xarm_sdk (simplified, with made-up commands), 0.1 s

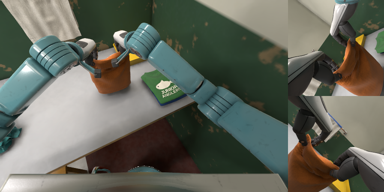R 575 92 254, 33 16 -93, 82 45 37, 4, tips 16 37 124, 21 56 125, 4 57 125. L 525 202 254, 33 16 -93, -94 13 -31, 4, tips 16 -38 123, 21 -57 125, 4 -57 124. Base. Head 0 56. Camera 131 0 594, 56 0 -83, 0 -100 0
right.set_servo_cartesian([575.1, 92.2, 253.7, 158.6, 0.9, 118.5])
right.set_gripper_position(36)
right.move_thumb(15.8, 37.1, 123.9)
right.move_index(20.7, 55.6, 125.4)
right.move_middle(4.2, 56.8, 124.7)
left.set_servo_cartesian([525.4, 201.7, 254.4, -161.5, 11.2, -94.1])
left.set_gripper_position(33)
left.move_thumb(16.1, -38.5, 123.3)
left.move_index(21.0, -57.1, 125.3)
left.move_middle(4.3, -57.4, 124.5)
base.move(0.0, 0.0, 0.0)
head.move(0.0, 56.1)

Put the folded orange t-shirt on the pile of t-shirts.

right.set_servo_cartesian([576.0, 92.4, 255.6, 158.3, 1.1, 118.5])
right.set_gripper_position(0)
right.move_thumb(18.1, 62.1, 112.8)
right.move_index(19.8, 37.2, 117.1)
right.move_middle(4.6, 49.5, 121.4)
left.set_servo_cartesian([526.8, 201.8, 255.9, -161.2, 11.4, -94.1])
left.set_gripper_position(0)
left.move_thumb(18.4, -62.0, 113.0)
left.move_index(19.7, -39.5, 117.7)
left.move_middle(4.8, -50.2, 121.2)
base.move(0.0, 0.2, 0.0)
